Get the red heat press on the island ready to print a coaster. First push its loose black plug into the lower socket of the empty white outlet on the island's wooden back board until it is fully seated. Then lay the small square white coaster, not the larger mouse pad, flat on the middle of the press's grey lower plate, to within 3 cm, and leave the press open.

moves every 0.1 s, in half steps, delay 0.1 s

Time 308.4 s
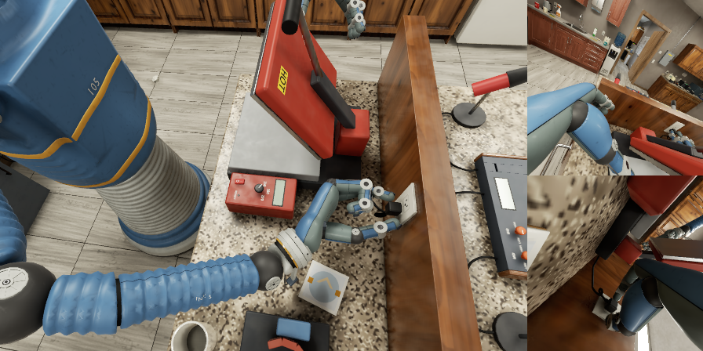C562 R561660306600492496504502600022t527541698i528609700m511569619r481564606e399606256 L537633436501554416401487491154t526517696i537333699m507332700r478331694e418556548

R466488500500502500500t500481500i499518500r500500501
R439488492501504508500t500479500i499520500
R410492478499506518500
R403506460500508532500
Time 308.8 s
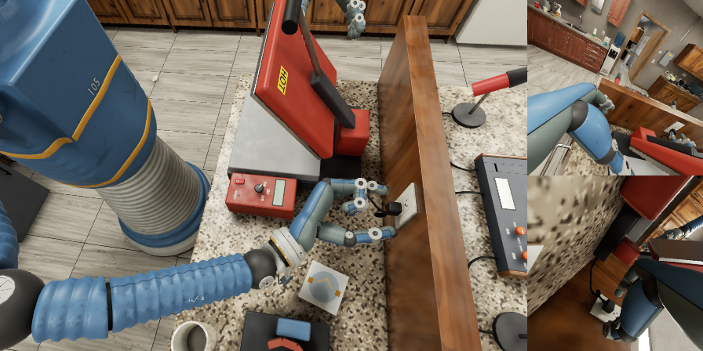C562 R556659306600493495505502600053t526521698i527629700m511570620r481564606e396605253 L537633436500554416401487491154t526517696i537333699m507332700r478331694e417556548

R412522441499508542500e437440458
R430536432501512548500e456432477
R445540429503514552500e478430493
R452540431507518554500
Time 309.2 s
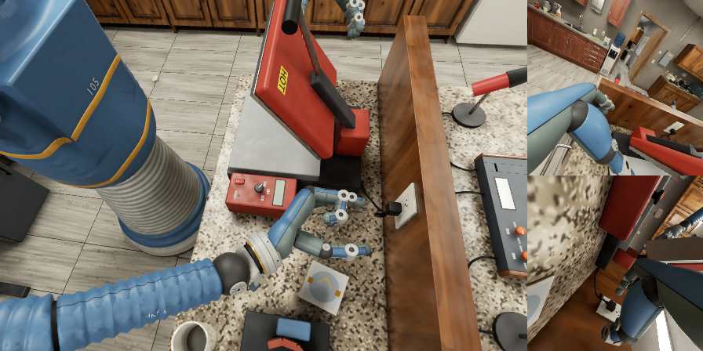C562 R543665297598516489510504599059t526517698i527632700m511570620r481564606e383595244 L537633436501554416401487491154t526517696i537333699m507332700r478331694e418556548

R454534435511520553500
R454530439513522551500
R454526441515524551500
R456526443515526551500
